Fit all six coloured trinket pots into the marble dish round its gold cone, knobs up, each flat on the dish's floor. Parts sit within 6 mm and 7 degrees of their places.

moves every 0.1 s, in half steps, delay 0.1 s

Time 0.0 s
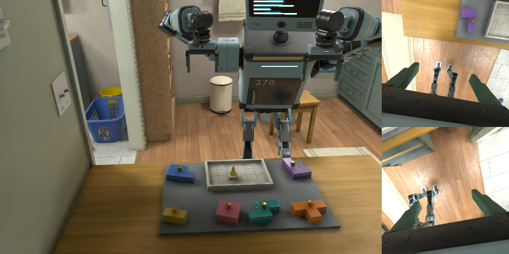C528 R509606586500600500400500508110e472565652 L618602538500600501400500509110e685566571

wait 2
R497500499499500498500
R495502497499502496500
R492504496498504494500
R491504492495504491500
R489506491495504489500
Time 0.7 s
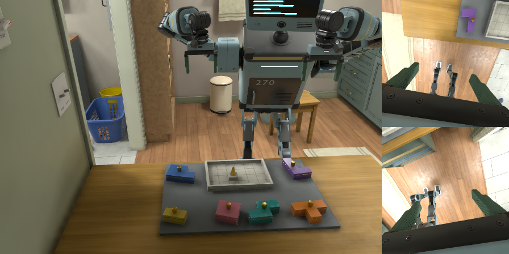C528 R507607585504600498401505510110e470568653 L618602538500600501400500509110e685566571

R484508490494506487500
R483510486493506483500e482536510
R483512484492506482500e482538510
R482516483492508480500
R479520481491508478500
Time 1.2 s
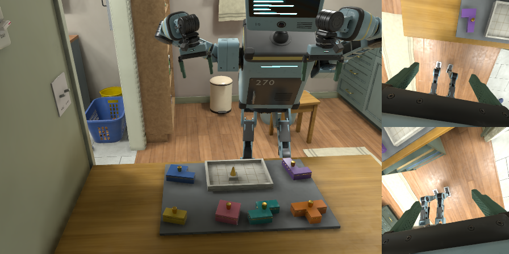C528 R503610582520598491403521515110e465578655 L618602538500600501400500509110e685566571

R480524477492508475500
R482526474492508473500e481566500
R485528471492508473500e483568499
R488532468491508471500e485578492
R491538463490508469500e488582489
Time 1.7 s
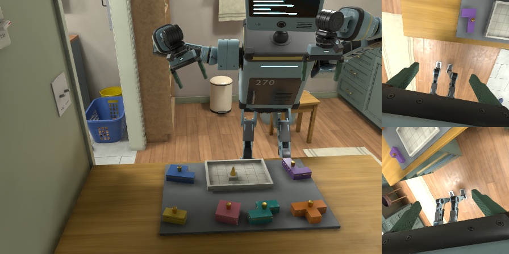C528 R499617574543588481413546519110e459597654 L618602538500600501400500509110e685566571

R496544459492506469500e493586479
R505544455492504469500
R514548452494504468500e503590470
R523548447494502468500e510588463
R533550444494500468500e517590455
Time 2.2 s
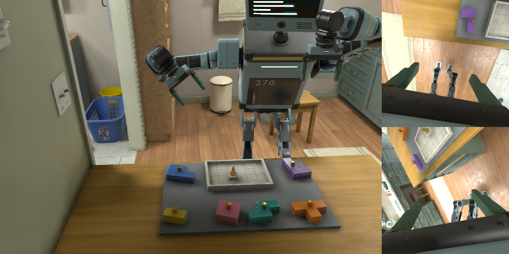C528 R502630560568568474434573518110e459621647 L618602538500600501400500509110e685566571

R547550441495498470500e524588449
R556546438495498470500e531584444
R568546437497494471500
R580544433499492475500
R592542433500488479500
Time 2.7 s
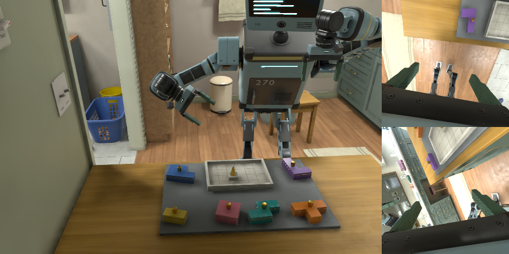C528 R518641545584549476452587513110e469643630 L618602538500600501400500509110e685566571

R603542434502486485500
R616542436502482493500e563532407
R624540440503476501500e568512401
R624536447502474512500e571496398
R618532455500474519500e570480403
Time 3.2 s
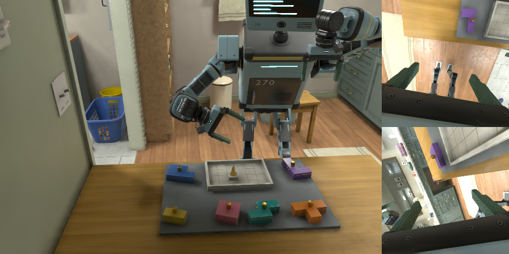C528 R549652529588547495454588506110e487650604 L618602538500600501400500509110e685566571

R608528464500474525500e569468412
R595522470499474530500e569458418
R585520476496474535500e567450425
R573516479494476535500e565446434
R563510480492478536500e564442442
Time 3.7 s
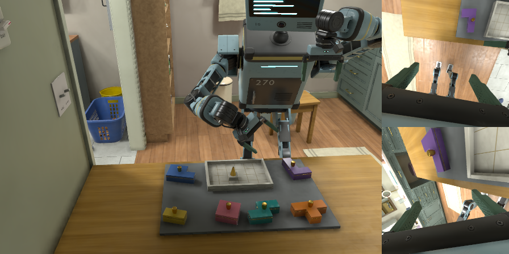C528 R575658521571570513431572490110e505639583 L618602538500600501400500509110e685566571

R550506480491480538500e562438451
R540502479489482539500e560438458
R529496480489486539500e558440465
R521492479489488537500e554442473
R512486479488488535500e550444480
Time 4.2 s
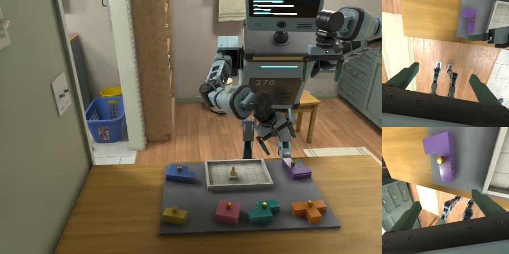C528 R585658515539591514413542472110e522623572 L618602538500600501400500509110e685566571

R506484479487490533500e549448483
R502480480487494531500e542452487
R500480481488496529500e537458493
R499480484491496524500e532462496
R497480484492496521500
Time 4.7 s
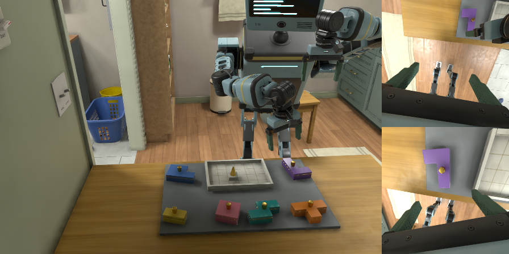C528 R586653510512599505408513464110e533610569 L618602538500600501400500509110e685566571

R496482487493498517500
R497484490493498513500
R496488493495500510500
hold
R500498500499500503500
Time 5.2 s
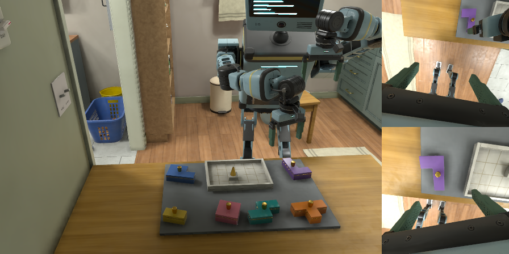C528 R585650508501600500407501462110e538606568 L618602538500600501400500509110e685566571

hold
hold
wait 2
B504497499
B513492498
B523487497
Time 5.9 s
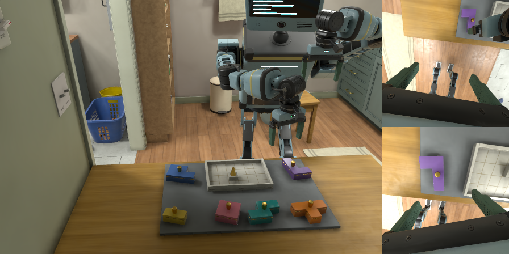C528 R584649507500600500407500462110e536606567 L617602538499600500400499510110e684566569

B532481496
B540476494
B546472493
B551469492
B555466492
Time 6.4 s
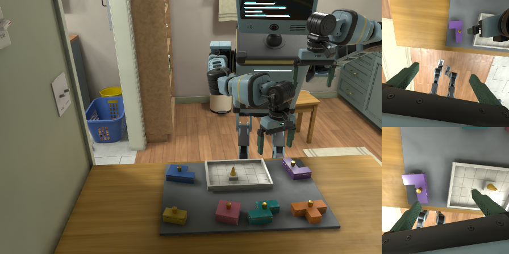C528 R567649489500600500407500464110e518606548 L600602519500600500401500512110e666566547

B557465492
B557466492
R500500500 B555467492
B551469493
B546472493
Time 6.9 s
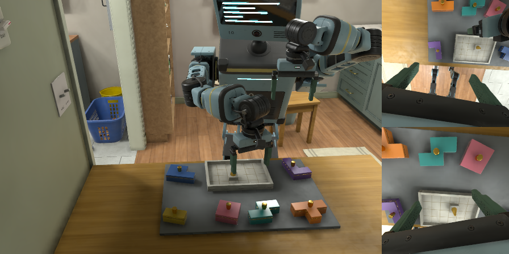C528 R540650461500600500406500467110e494606522 L574602490500600501401500515110e642566517

B540476494
B532480495
B523486497
B514492498
hold
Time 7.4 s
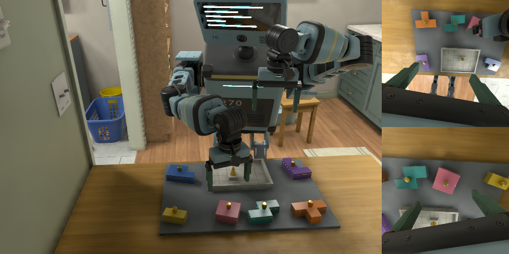C528 R523650445500600500405500469110e481606509 L558602473500600501401500516110e628566502

hold
hold
hold
hold
hold
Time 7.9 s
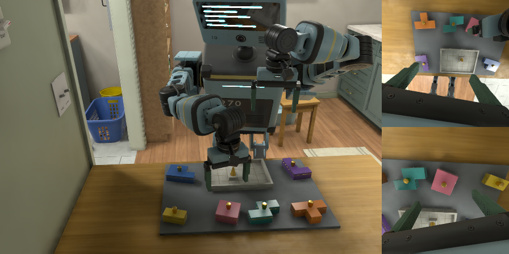C528 R523649445500600500405500469110e481606509 L559602474500600501401500516110e628566502

hold
hold
E509511
E527533
E545554
E549560
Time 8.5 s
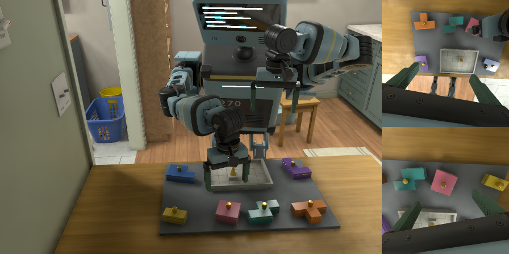C528 R523649445500600500405500469110e481606509 L558602473500600501401500516110e628566502

E537545
hold
hold
hold
hold
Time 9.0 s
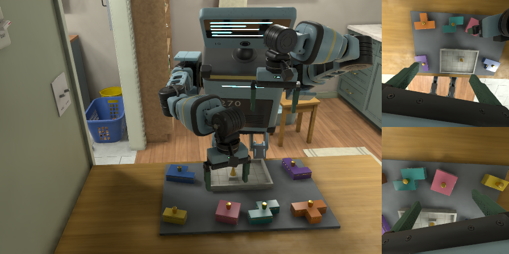C528 R523649445500600500405500469110e481606509 L558602473500600501401500516110e628566502

hold
hold
R500500500500500500460 L505510503500500500460
R500500500500500500460 L509522509500502500460
R502500498500500500460 L523540517500504500460
R502500498500500500460 L535556527500506500460
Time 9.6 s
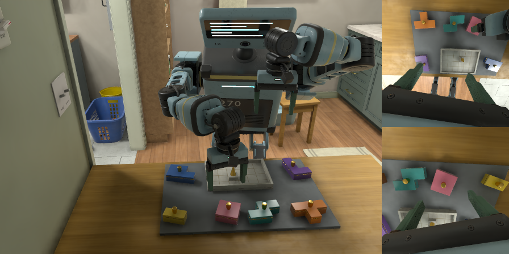C528 R523650445500600500405500469080e481606509 L561607475500600500402500518079e632569501

R502500498500500500460 L546574537500508500460
R499504496500500500463 L554584544500508500464e572534507
R499516496 L556592546500508500500e573536511
R499530496 L554596544500508500500e564542510
R500540498 L554600544502510500500e562550510
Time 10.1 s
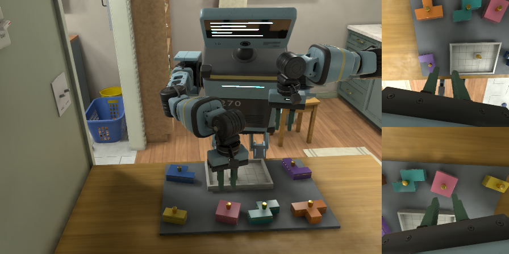C528 R523653444500600500405500469029e482608509 L575630486500600500403500525028e651579503

R500544498 L554600544500510500500e561548515
R500536500 L554594544500508500500
R500526500 L549586543500508500500
R500514500 L538576533500506500500
L526564522500504500500
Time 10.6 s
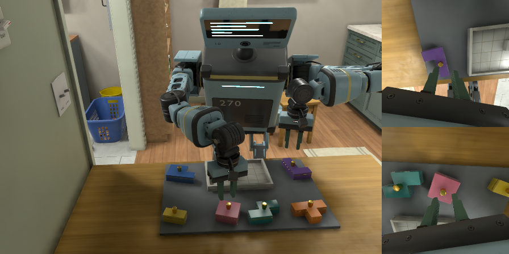C528 R524661444500600500405500469029e481612509 L588654497500600499405500533028e665591507

L514546512
L505528503
L500514500
L500504500e498494500
hold
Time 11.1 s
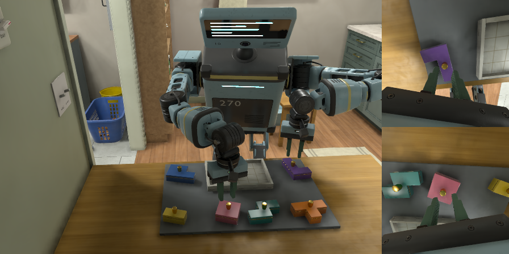C528 R523661444500600500405500469029e481612509 L590661499500600500406500533028e666595507

hold
R506510497
R511522494
R510526496
R504524497
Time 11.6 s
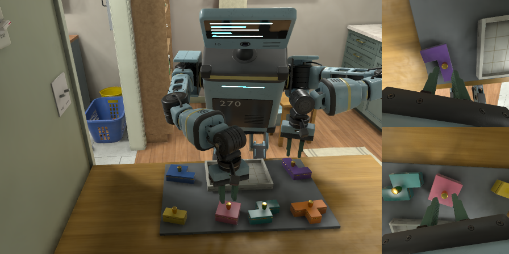C528 R525665443500600500405500469029e484614509 L590661499500600500406500533028e666594507

R500524500
R500522500
R500518500
R500512500
hold
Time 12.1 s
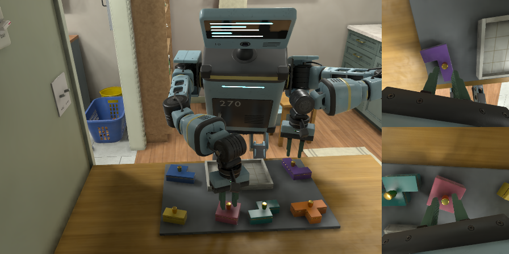C528 R525670443500600500405500469029e484617509 L590661499500600500406500533028e666594507

hold
hold
R500500500500500500472
hold
hold
hold
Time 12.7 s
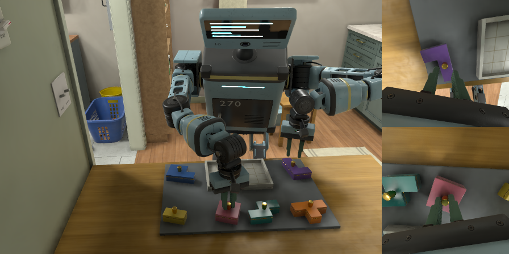C528 R525670443500600500405500469014e484617509 L590661499500600500406500533028e666594507

R500492500
R500476500
R500454500
R500434502
R504428515500498500500e488462500
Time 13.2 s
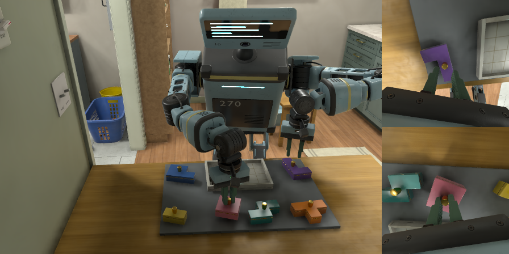C528 R525661443500600500405500469014e483613509 L590661499500600500406500533028e666594507

R510434535500494500500e470464503
R514452561500490500500
R518476586502488500500
R522490602502486500500
R525498607502484500500e451510512
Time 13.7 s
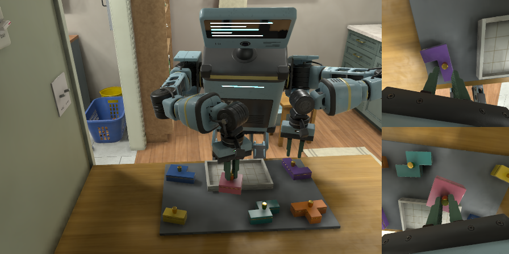C528 R529651461500600499408500460014e470609511 L590661499500600500406500533028e666594507

R527500609502484500500e457506513
R526500611502484500500
R526500611502484500500
R527500607502484500500e481484507
R525506595502486500500e488478504
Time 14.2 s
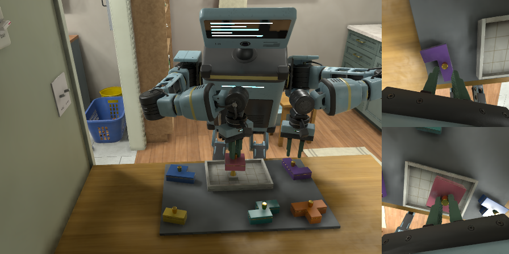C528 R535651491500600500415500447014e462609513 L590661499500600500406500533028e666594507

R518518578502488500500e496498501
R512532553502492500500e498518500
R506540525e500522500
R503540508e496522503
R501536504e496520503
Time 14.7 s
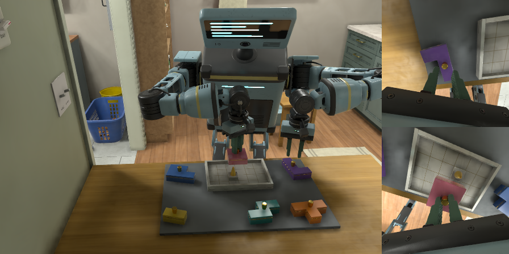C528 R538659503500600500418500442014e462612514 L590661499500600500406500533028e666594507

R502520500
R500510500
hold
hold
R500500500 L500502500
R498504500500498500500 L500508500
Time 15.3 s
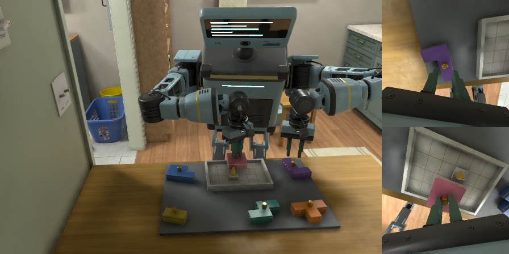C528 R538662503500600500418500442014e461614514 L590661499500600499406500533028e666594507

R496506501 L500512500
R496506501498498500500 L500512498
R496506501 L500510498
R496504501 L500510500
R498502500 L502512500
